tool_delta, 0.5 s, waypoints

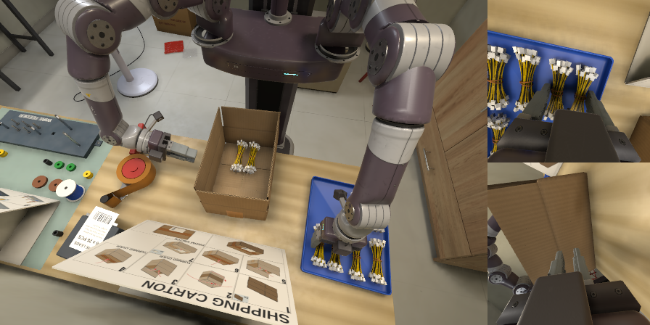R -165 583 345, 93 33 -17, -32 94 9, 20. L 228 650 94, -3 99 -14, -97 0 24, 70. Base. Camera 680, -1 88 48, 100 1 0

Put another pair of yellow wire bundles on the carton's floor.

R500500500 L507524397501500499496 B500500500
